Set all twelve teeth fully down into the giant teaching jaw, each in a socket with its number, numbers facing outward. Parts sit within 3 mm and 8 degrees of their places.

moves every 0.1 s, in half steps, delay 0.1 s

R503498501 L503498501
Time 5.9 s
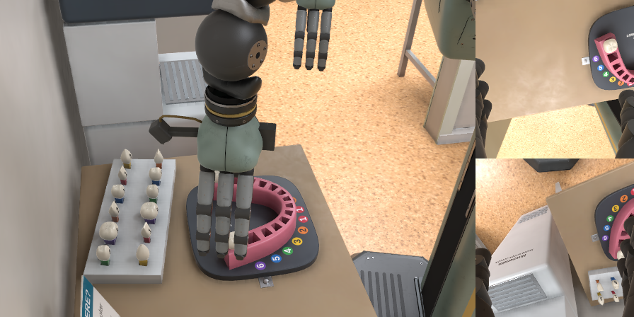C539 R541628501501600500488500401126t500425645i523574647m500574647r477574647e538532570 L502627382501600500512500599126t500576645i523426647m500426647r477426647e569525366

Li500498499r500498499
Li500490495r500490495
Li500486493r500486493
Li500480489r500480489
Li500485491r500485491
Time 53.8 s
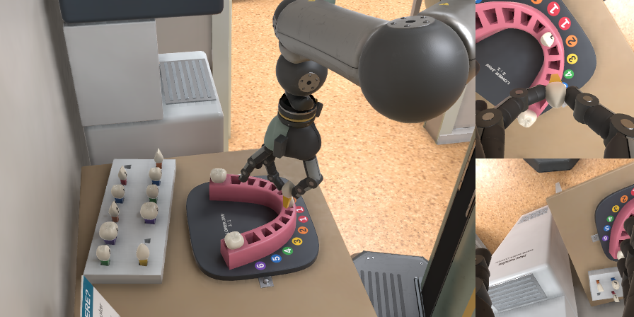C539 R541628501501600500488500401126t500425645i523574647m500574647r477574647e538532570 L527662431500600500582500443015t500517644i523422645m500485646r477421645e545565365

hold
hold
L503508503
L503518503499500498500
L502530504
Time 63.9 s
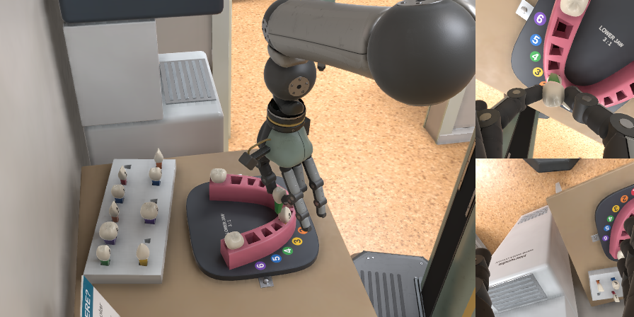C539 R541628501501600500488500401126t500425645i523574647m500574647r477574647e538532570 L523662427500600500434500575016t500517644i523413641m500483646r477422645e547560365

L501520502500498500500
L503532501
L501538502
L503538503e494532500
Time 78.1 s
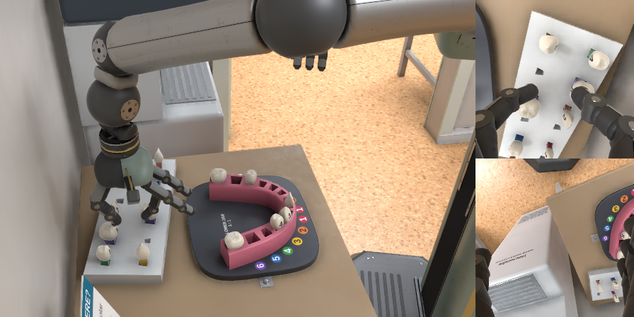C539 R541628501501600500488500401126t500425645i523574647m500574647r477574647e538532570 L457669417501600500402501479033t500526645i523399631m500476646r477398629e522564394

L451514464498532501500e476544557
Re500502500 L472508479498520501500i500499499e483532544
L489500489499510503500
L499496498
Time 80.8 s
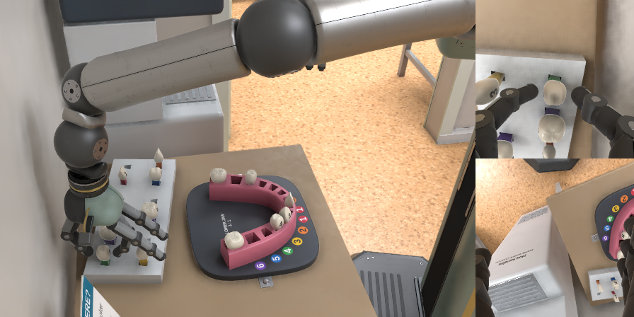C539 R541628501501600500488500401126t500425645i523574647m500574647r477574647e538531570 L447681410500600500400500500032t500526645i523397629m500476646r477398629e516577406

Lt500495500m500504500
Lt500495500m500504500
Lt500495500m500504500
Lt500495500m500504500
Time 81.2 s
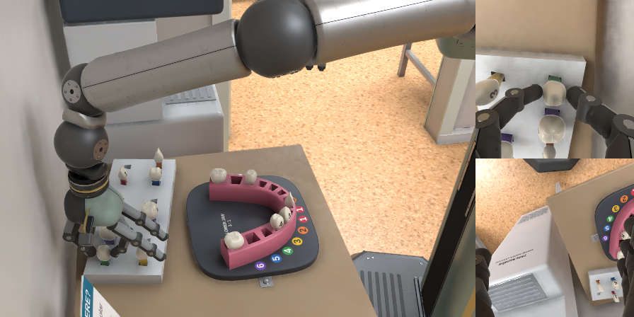C539 R541628501501600500488500401126t500425645i523574647m500574647r477574647e538531570 L447681410500600500400500500022t500520645i523397629m500481646r477398629e516578406

Lt500493497i500502502m500512495r500502502
Lt500484493i500506505m500525488r500504504
Lt500478489m500535481r500506505
Li500506505m500533482r500506505
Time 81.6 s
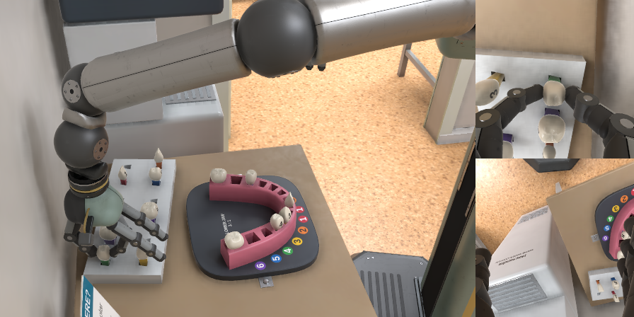C539 R541628501501600500488500401126t500425645i523574647m500574647r477574647e538532570 L447681410500600500400500500017t500518645i523399631m500483646r477399630e516578406

Lt500477489i500506505m500534482r500506505
Li500506505m500533482r500507505
Li500507505
Lr500506504
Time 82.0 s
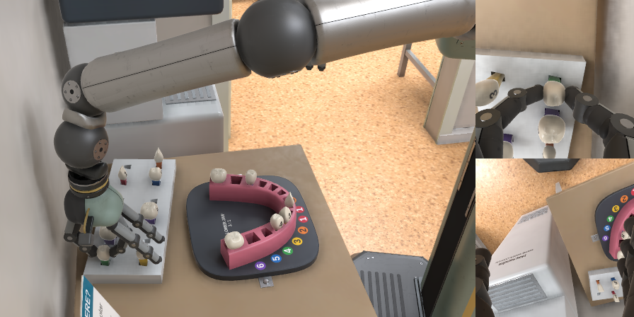C539 R541628501501600500488500401126t500425645i523574647m500574647r477574647e538531570 L447681410500600500400500500016t500517644i523406637m500483646r477406637e516578406

Lr500506504
Li500504502r500506504
hold
Li500504502r500502501
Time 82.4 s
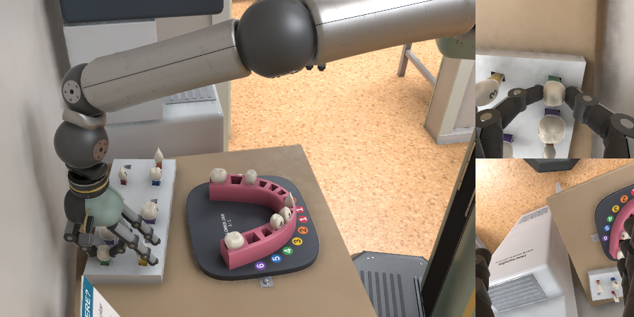C539 R541628501501600500488500401126t500425645i523574647m500574647r477574647e538531570 L447681410500600500400500500016t500517644i523412640m500483646r477414642e516578406

Li500505502
L505490502
L505476502i500505502r500501500
L504452500i500504502
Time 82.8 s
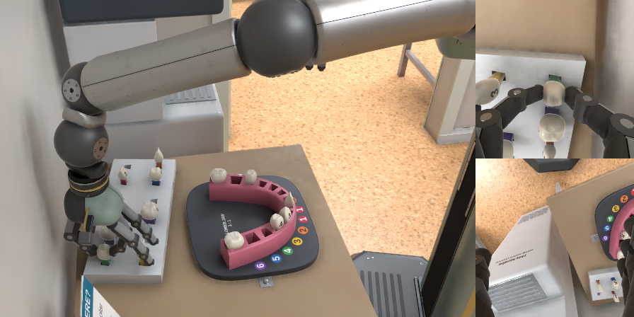C539 R541628501501600500488500401126t500425645i523574647m500574647r477574647e538531570 L447680410500600500400500500016t500517644i523419643m500483646r477416643e516577406

L503426503r500502501
L510416509500496500500r500503501
L523424514500490500500
L545446525500482500500
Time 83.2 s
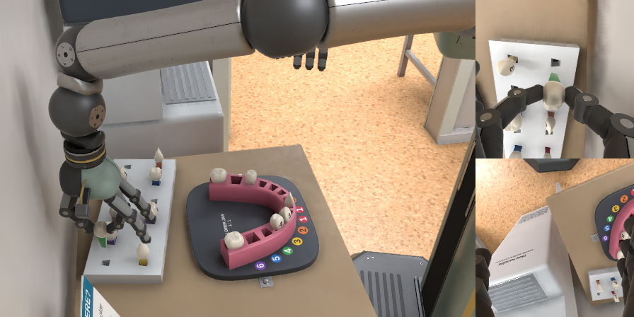C539 R541628501501600500488500401126t500425645i523574647m500574647r477574647e538531570 L448665411500600500400500498016t500517644i523422645m500483646r477419644e518568401

L567470542500470500500r500503501
L585488556500458500500
L599496563500452500500e527500455
L604498570502450499500e523486467
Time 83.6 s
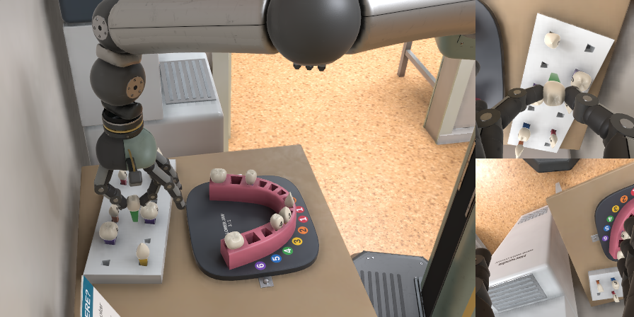C539 R541628501501600500488500401126t500425645i523574647m500574647r477574647e538532570 L463660420499600500404499472016t500517644i523422645m500483646r477422645e525563389

L607498571502448499500e518492475
L609498570501446497500e511496485
L607498571503446497500e503490497
L609500570501448497500e496492506
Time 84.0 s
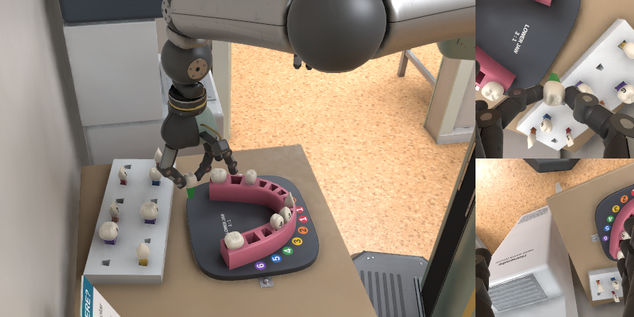C539 R541628501501600500488500401126t500425645i523574647m500574647r477574647e538532570 L486660435499600499422499437016t500517644i523422645m500483646r477422645e529561382

L608502568501448497500e491504510
L600502565502450499500e486510519
L591504560502454499500
L571506547501464497500e481504527
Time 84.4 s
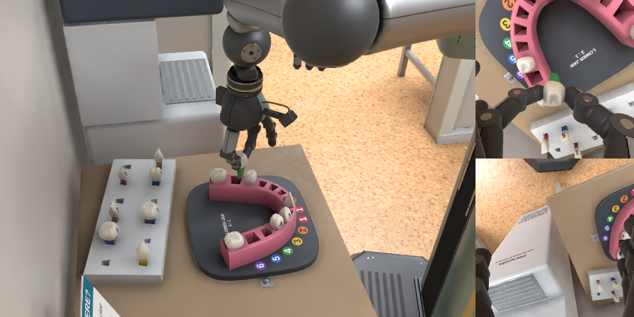C539 R541628501501600500488500401126t500425645i523574647m500574647r477574647e538532570 L509661450499600500451499413016t500517644i523422645m500483646r477422645e528561384

L547506530501478497500e485488526
L526502515502488499500e493484516
L511500506
hold
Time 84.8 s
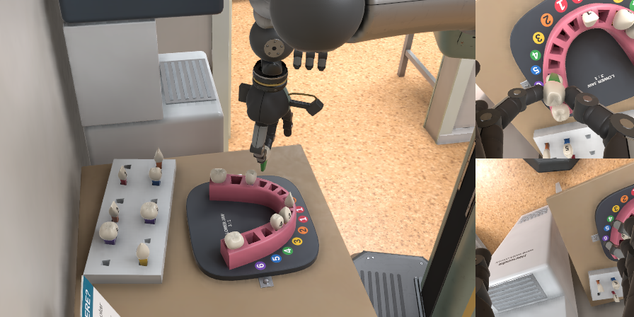C539 R541629501501600500488500401126t500425645i523574647m500574647r477574647e538532570 L517662455499600500465500406016t500517644i523422645m500483646r477422645e525560389

hold
hold
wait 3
L501500502
hold
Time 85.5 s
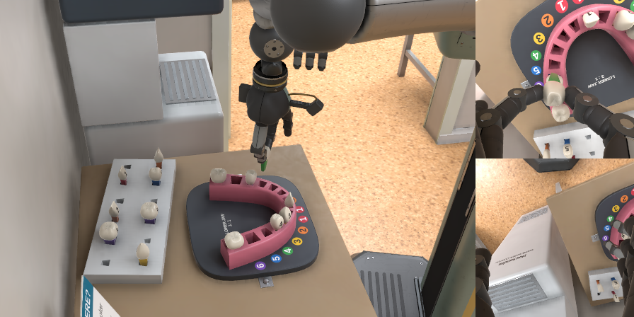C539 R541628501501600500488500401126t500425645i523574647m500574647r477574647e538532570 L517662455500600500465500406016t500517644i523422645m500483646r477422645e525560389

hold
L503498501
L503500501
L502508499498498501500
L502518499
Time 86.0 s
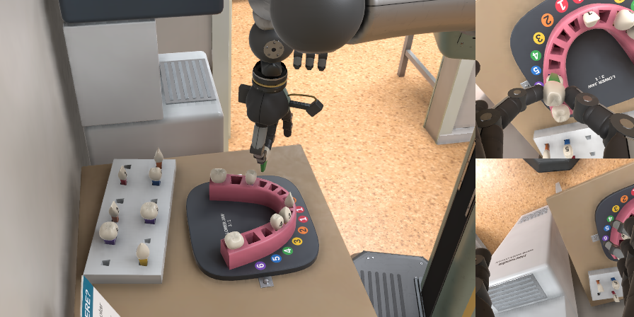C539 R541628501501600500488500401126t500425645i523574647m500574647r477574647e538532570 L517663455500600500465500406016t500517644i523422645m500483646r477422645e525560389

L501528502500498500500
L501538502
L503540501
L503536501
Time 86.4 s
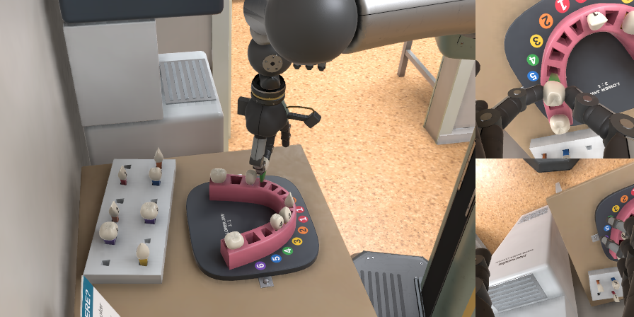C539 R541628501501600500488500401126t500425645i523574647m500574647r477574647e538532570 L517670455500600500466500406016t500517644i523422645m500483646r477422645e524564390

L503530501
L503526501
L503522501
L503518501
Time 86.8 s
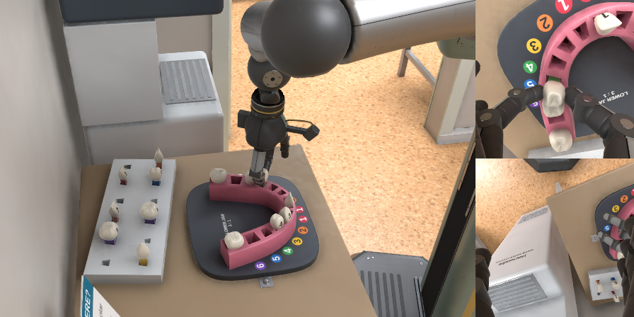C539 R541628501501600500488500401126t500425645i523574647m500574647r477574647e538532570 L517677455500600500466500406016t500517644i523422645m500483646r477422645e523569391

L500514500
L502510499
hold
hold
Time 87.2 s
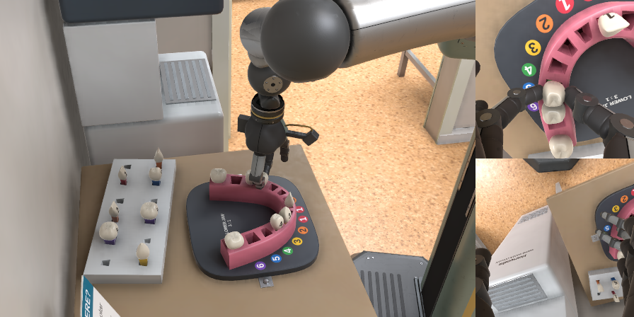C539 R541628501501600500488500401126t500425645i523574647m500574647r477574647e538532570 L517678455500600500466500406016t500517644i523422645m500483646r477422645e523570391

hold
L502504499t500489495m500518493
L502502499t500501500m500501500
L502500499m500500501
Lm500499500
L503498501t500501500
L503496501m500500499
L503484501t500506500i500498499m500497499r500498499e500486500
